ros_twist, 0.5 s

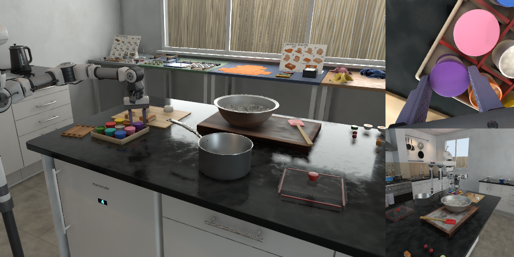R 660 -380 49, 0 -1 -100, -68 73 0, 48. Base. Camera -433 -1302 557, 81 47 -36, 50 -87 0

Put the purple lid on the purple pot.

twist: {linear: {x: -0.004, y: -0.006, z: -0.007}, angular: {x: 0.00, y: 0.00, z: 0.00}}
gripper: {position: 0.038}
cmd_vel: {linear: {x: 0.000, y: 0.000}, angular: {z: 0.000}}
